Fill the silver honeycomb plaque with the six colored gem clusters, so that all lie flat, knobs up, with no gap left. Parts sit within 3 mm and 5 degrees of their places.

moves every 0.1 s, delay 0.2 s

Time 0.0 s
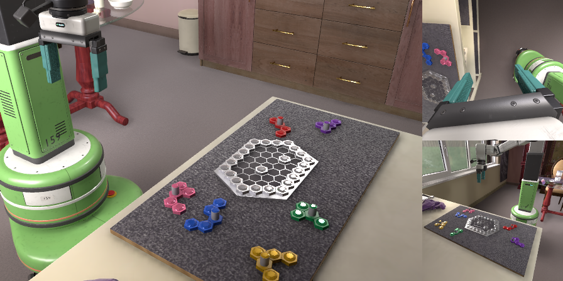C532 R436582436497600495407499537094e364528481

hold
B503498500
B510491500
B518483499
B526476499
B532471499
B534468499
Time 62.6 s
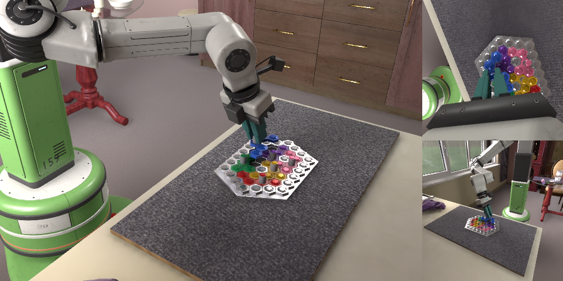C532 R525618446528592528570500428013e424552428

R499505500500501500500
R500505499
R500505500e501499499
R500505500
R500505500
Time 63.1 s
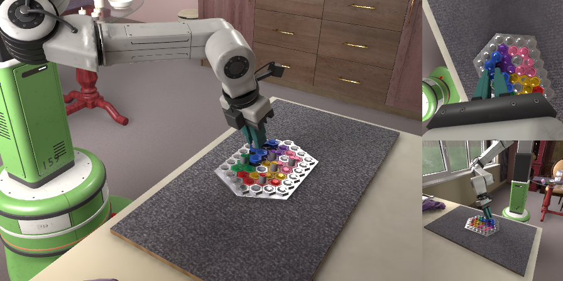C532 R525621446528592527569500428013e424553429

R500505500
R500505500
R499504500
hold
R500500500
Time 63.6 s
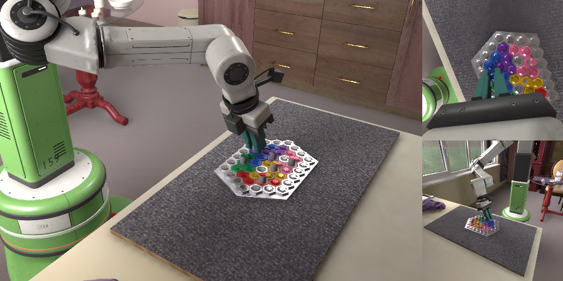C532 R525623445528592527569500428013e424554429

hold
hold
R500500501500500500513
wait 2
R500500500
hold
R500500500
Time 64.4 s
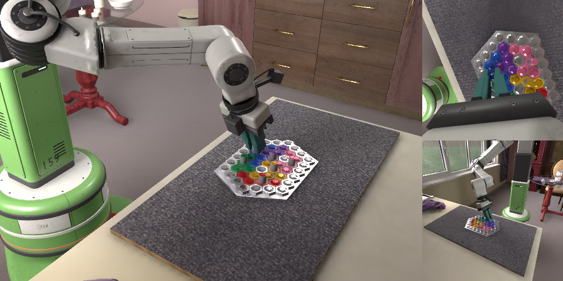C532 R525623446528592527569500428018e424554430

R500499500
R500496500
R500490500
R500481499
R500472498500500500540
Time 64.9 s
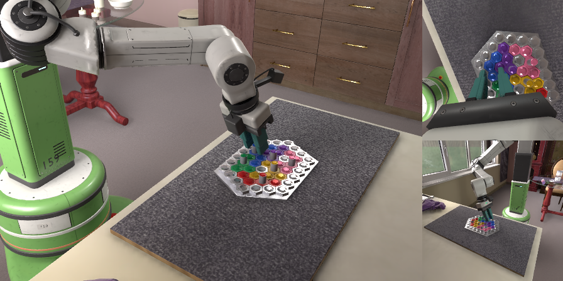C532 R525622446528592527569500428026e424554429

R499467491500500500540e498482488
R499467482500500500540
R499467471500499500540
R499468465500499500540
R498472467500500500540
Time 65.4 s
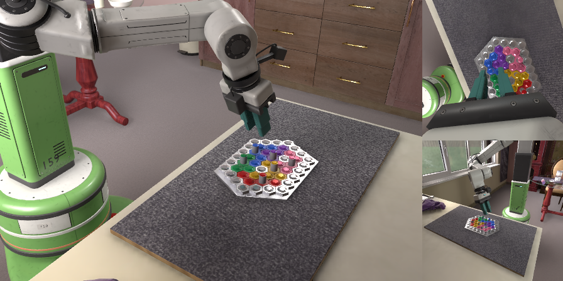C532 R525607440528592527569500428034e422545423

R499478474501500500540
R499486483501500500538
R500493491
R500498497e500495497
hold
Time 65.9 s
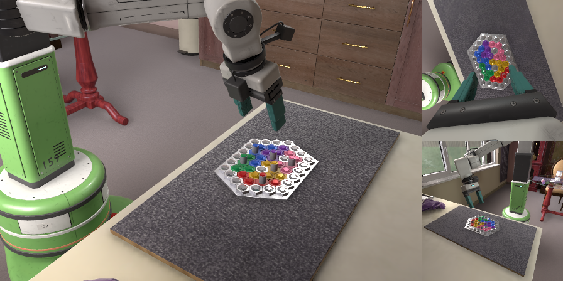C532 R524595426528592528569501428079e422537419

hold
hold
hold
hold
hold
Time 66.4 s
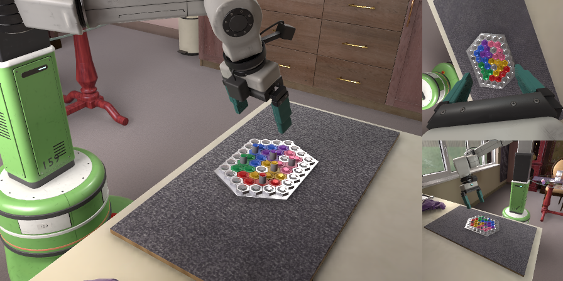C532 R524595426528592528569501428094e422536419

hold
hold
hold
hold
hold
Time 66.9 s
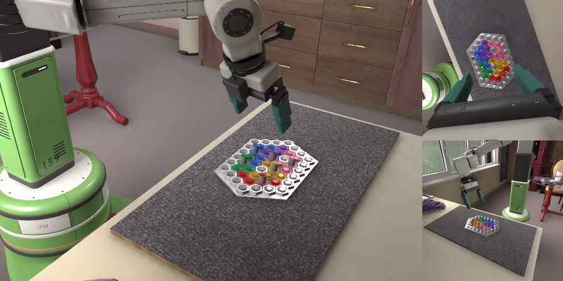C532 R524595426528592528569501428094e422536419

done
